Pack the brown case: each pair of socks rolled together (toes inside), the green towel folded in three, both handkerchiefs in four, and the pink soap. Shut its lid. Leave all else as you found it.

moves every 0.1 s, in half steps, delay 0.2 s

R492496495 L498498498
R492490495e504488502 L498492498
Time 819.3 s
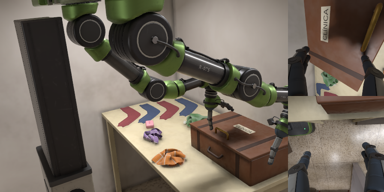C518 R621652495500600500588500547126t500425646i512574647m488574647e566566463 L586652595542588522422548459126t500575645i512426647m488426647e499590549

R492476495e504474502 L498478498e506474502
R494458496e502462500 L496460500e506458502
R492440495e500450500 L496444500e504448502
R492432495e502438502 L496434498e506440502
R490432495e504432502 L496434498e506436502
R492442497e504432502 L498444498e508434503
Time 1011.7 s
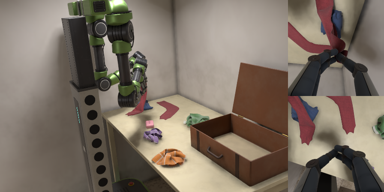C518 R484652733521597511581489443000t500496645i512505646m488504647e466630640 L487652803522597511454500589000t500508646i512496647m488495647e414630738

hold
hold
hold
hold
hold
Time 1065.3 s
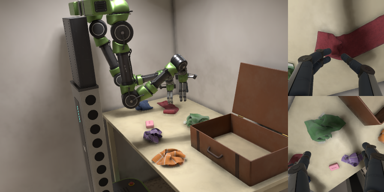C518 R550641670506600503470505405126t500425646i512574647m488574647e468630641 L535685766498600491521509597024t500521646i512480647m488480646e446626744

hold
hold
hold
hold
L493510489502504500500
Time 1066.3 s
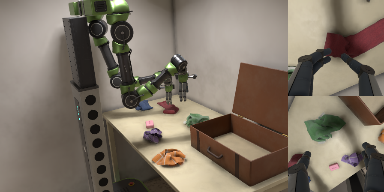C518 R550641670506600503470505405126t500425646i512574647m488574647e468630641 L532683757501600504523496597024t500521646i512480647m488480646e441627740

L487532467510514497500
L487532467510514497500
L490534475
L493534487
L496534496
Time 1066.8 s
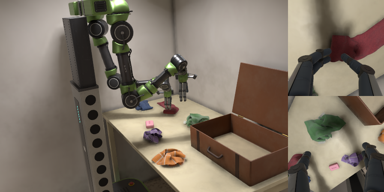C518 R550641670506600503470505405126t500425646i512574647m488574647e468630641 L530690751503599511533489594024t500521646i512480647m488480646e437628739

L498534500
L498534500
L498532500
L498522500
L498512500
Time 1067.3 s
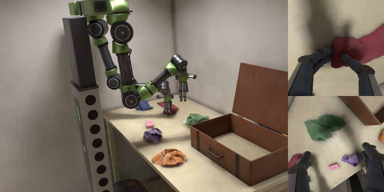C518 R551641670506600503470505405126t500425646i512574647m488574647e468630641 L529698750504599512535488593024t500521646i512480647m488480646e437628738

hold
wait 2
L498500502498502500500t500499500i500502500m500501500
L500500504t500495500i500505500m500504500
L500500504496500500500
L500500504t500495500i500505500m500504500
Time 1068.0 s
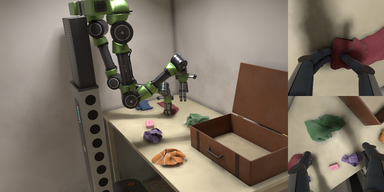C518 R550641670506600503470505405126t500425646i512574647m488574647e468630641 L529699749504599512535488593024t500521645i512480647m488480646e437628738

L500500504496500502500t500495500i500505500m500505500
L500502504t500495500i500505500
L500502504496500502500t500495500i500505500m500505500
L498502504496500502500t500494500i500505500m500505500
L498502504496500502500t500494500i500505500m500505500
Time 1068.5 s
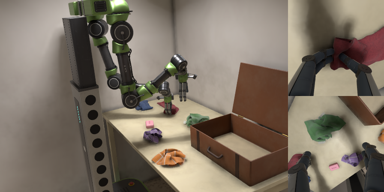C518 R550641670506600503470505405126t500425646i512574647m488574647e468630641 L530699751504600509535490593010t500515646i512488647m488486647e437628739

L498504504496500502500t500499500i500506500m500505500
L498504502496500502500t500500499i500507499m500506499
L498504502i500507499m500507499
L500504502498500502500i500507499
Lm500506500
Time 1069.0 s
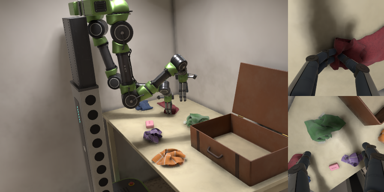C518 R550641670506600503470505405126t500425646i512574647m488574647e468630641 L530699751503600507535493593004t500513646i512493648m488491647e438628739

L498504502m500507500
Lm500503498
Lt500493497i500508496m500506496
Lt500488496i500512495m500509495
Lt500485494i500514493m500512494
Lm500512495
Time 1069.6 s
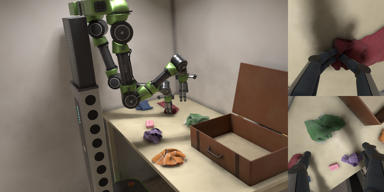C518 R550641670506600503470505405126t500425646i512574647m488574647e468630641 L530699751502600506535493593001t500513645i512496648m488495647e438628739

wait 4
L498482506486494505500
L501462514475486508500
L504444524469482509500
L507440535473480508500
L507446541477480506500
L506456547479482506500
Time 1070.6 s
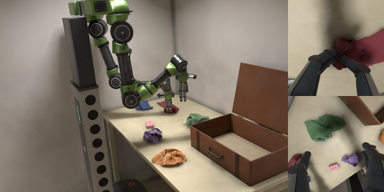C518 R551641670506600503470505405126t500425646i512574647m488574647e468630641 L531693753499600494529506596000t500512645i512496648m488495647e441628741

L508466551482482504500
L510476553482482504500
L509488555482482504500
L511498555482482502500
L508508553482482502500
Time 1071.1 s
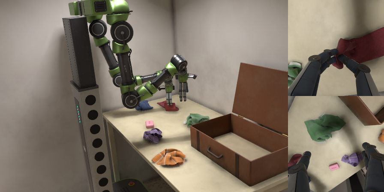C518 R550641670506600503470505405126t500425646i512574647m488574647e468630641 L532686763497598479515521597000t500512645i512496648m488495647e447626745

L508516549484482501500
L504524543484482501500
L505530537482484501500
L504538528482488501500
L502538520482494499500
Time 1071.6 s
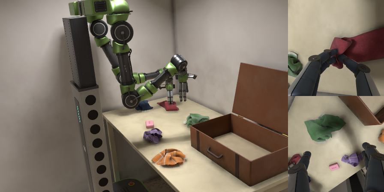C518 R550641670506600503470505405126t500425646i512574647m488574647e468630641 L534688772498595468504532595000t500512645i512496648m488495647e451624750

L499528510488498499500
hold
L498504502
hold
L498500500
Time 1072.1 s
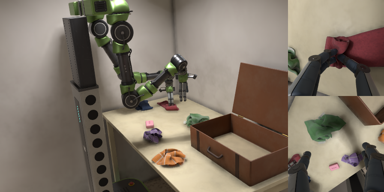C518 R550641670506600503470505405126t500425646i512574647m488574647e468630641 L535694776500591458499542591000t500512645i512496648m488495647e455622754

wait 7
L498500502504500500500t500488495i500513494m500510495
L500500504510500499500t500493497i500505496m500504497
L500500506516500499500t500503499i500493498m500492499
L500500506518500499500t500509501i500485499m500486500
L498500506516500499500t500510501i500485499m500486500
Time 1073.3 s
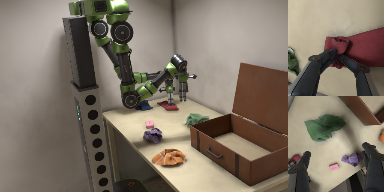C518 R550641670506600503470505405126t500425646i512574647m488574647e468630641 L535695776500592461499539592000t500512645i512495648m488494647e454622753

L498500506514500499500i500489500
L498500506514500499500t500502500i500495500m500496500
L498500506512500501500
L498500504512500501500
L498498504510500501500
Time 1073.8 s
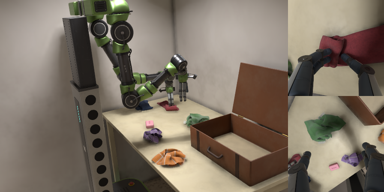C518 R550641670506600503470505405126t500425646i512574647m488574647e468630641 L535695778500596471499529596024t500522646i512480646m488480646e453623751

L498488504510500499500
L500476504510500499500
L500466504512500499500
L500462502512500501500
L497460490514498501500
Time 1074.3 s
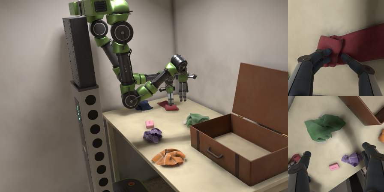C518 R550641670506600503470505405126t500425646i512574647m488574647e468630641 L535693779500598478499522598024t500521646i512480646m488480646e452624750

L498460476518496501500
L497460462520494500500
L498460456520494500500
L498462456520494500500
L499464458518494499500
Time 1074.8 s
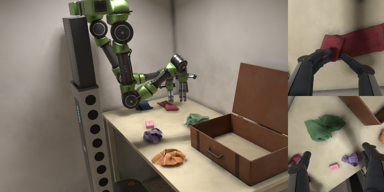C518 R550641670506600503470505405126t500425646i512574647m488574647e468630641 L535686776500599488498512599024t500521646i512480646m488480646e451624747

L498474470514496501500
hold
hold
hold
L498498500
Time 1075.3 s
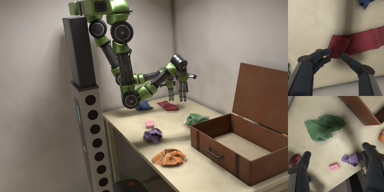C518 R550641670506600503470505405126t500425646i512574647m488574647e468630641 L535680769500600500494500600024t500521646i512480646m488480646e450625744

hold
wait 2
L500512494506510499500t500504500i500496500m500496500
L505526486512518499500
L506538480518526499500
L508540479520528498500
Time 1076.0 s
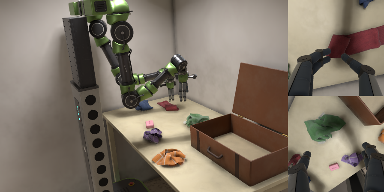C518 R550641670506600503470505405126t500425646i512574647m488574647e468630641 L535681769500600503498497600029t500524646i512477646m488477646e449625743

L506542480520528498500
L506540480518528498500
L505538486514520497500
L503536492
L500536498
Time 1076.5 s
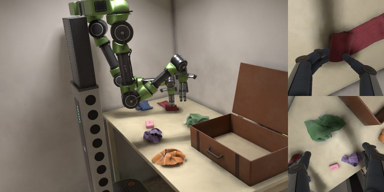C518 R550641670506600503470505405126t500425646i512574647m488574647e468630641 L537690765503599516517484597032t500525646i512476646m488476647e447626740

L498534500
L498534500
L498532500
L498524500
hold
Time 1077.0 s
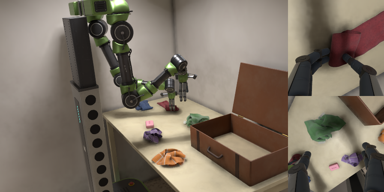C518 R550641670506600503470505405126t500425646i512574647m488574647e468630641 L538697765503598517518482597032t500525646i512476646m488476647e448625740

hold
hold
L498504502498500502500t500496500i500504500m500504500
L498504504t500495500m500505500
L498504506496500502500i500504500
L498504506t500498500i500504500m500505500
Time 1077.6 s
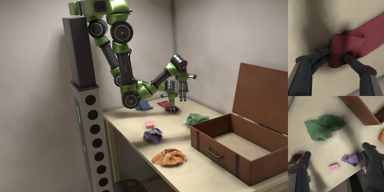C518 R550641670506600503470505405126t500425646i512574647m488574647e468630641 L538698765504598518518482597031t500524645i512477646m488477647e449625740

L498504506494500501500t500501500i500504500m500505500
Li500504500m500505500
L498506506494500501500i500504500m500506500
L498506506i500504500m500506499
L497506508496500502500i500504500m500506499
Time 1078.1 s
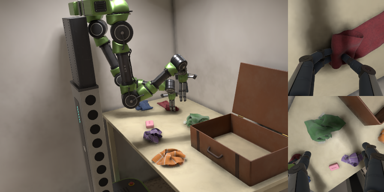C518 R550641670506600503470505405126t500425646i512574647m488574647e468630641 L538698766503599516518484597023t500522645i512483646m488483647e449625740

L497506508496500502500i500505500m500506499
L497506508494500501500i500505500
Li500505500m500505500
L496506506494500501500i500505500m500506500
L495506508i500506500
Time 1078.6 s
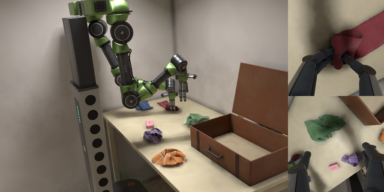C518 R550641670506600503470505405126t500425646i512574647m488574647e468630641 L538698766502599513518487597017t500522645i512488647m488488647e450625741

Li500506500m500507499
Li500507499m500508499
Lt500501501i500508499m500508499
Lt500499500i500504498m500504498
Lt500493498i500508496m500508496
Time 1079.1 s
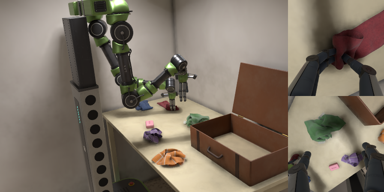C518 R550641670506600503470505405126t500425646i512574647m488574647e468630641 L538698767502599511519488598013t500523645i512493648m488493648e450625741

Lt500488496i500511494m500511494
Lt500486496i500511495m500512494
hold
Lt500488497
hold
hold
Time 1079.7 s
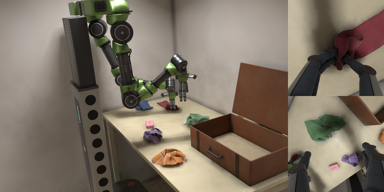C518 R550641670506600503470505405126t500425646i512574647m488574647e468630641 L538698767502599511518488598008t500522644i512497646m488496646e450625742

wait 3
L494496503488494501500
L494486505480490502500
L493476509472484504500
L495468512469482505500
L492458521472478504500
L489448531476474502500
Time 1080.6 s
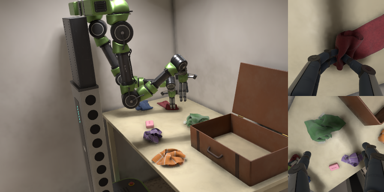C518 R551641670506600503470505405126t500425646i512574647m488574647e468630641 L538695768500600499511501599006t500520644i512497646m488496646e450625744

L485448541478470500500
L482454547480470500500
L482464553480470500500
L481474555482472499500
L481486557482472499500
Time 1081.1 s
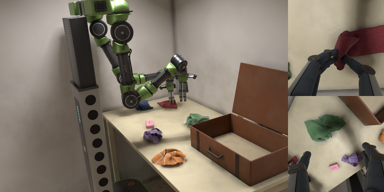C518 R550641670506600503470505405126t500425646i512574647m488574647e468630641 L536687775501599484494516599006t500520644i512497646m488497646e451624747

L481496557482472497500
L481506555482470497500
L482516551482470497500
L482524543482472495500
L485532535482474495500
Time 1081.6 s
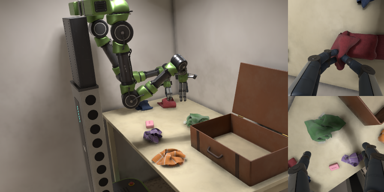C518 R550641670506600503470505405126t500425646i512574647m488574647e468630641 L532686787508595472473530592006t500520644i512497646m488497646e452623754

L488538527482482495500
L490538519485490493500
L495528512
hold
L498504500
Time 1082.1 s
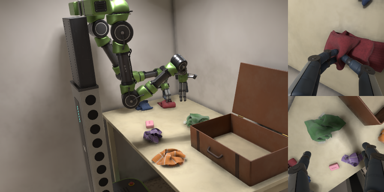C518 R550641670506600503470505405126t500425646i512574647m488574647e468630641 L530693792516591462464541584005t500520644i512498646m488497646e452623758

hold
hold
L500490494492500497500
L503482490483500493500
L503474488477500490500
L503472486475500490500
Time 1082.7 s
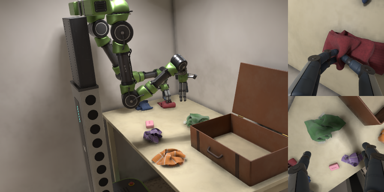C518 R550641670506600503470505405126t500425646i512574647m488574647e468630641 L530693792517591461464542583005t500520644i512498646m488497646e451623758

L505472484473500490500
L505472484471500488500
L505474482469500487500
L505476484469500487500
L503482486469500487500i500509496
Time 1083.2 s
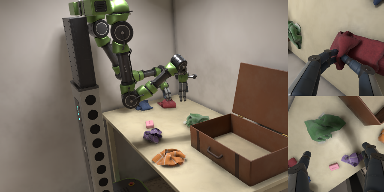C518 R550641670506600503470505405126t500425646i512574647m488574647e468630641 L531688789523581446468559574005t500519644i512497646m488497646e451622761

L501490492471500488500
L498498496473500488500
L500500498475500488500
hold
L498498500490498495500
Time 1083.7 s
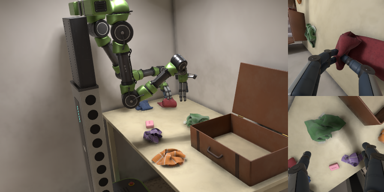C518 R550641670506600503470505405126t500425646i512574647m488574647e468630641 L532685786530564429475577559005t500519644i512497646m488497646e451621765

hold
hold
hold
L498508498
L500516500
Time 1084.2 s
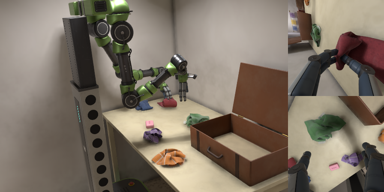C518 R550641670506600503470505405126t500425646i512574647m488574647e468630641 L533684786533559426477581554005t500519644i512497646m488497646e451621766

L500520500
L500522502
L495518508502502500500
L491514515504500502500
L488510523506500502500
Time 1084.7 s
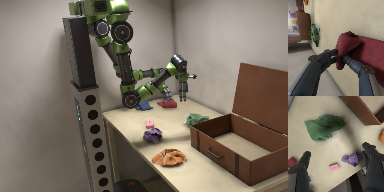C518 R550641670506600503470505405126t500425646i512574647m488574647e468630641 L533687786533559426476581554005t500519644i512497646m488497646e452620766

L486510525506500502500
L488508523508500503500
L488508523508500503500
L488506521510500503500
L488506519510500505500
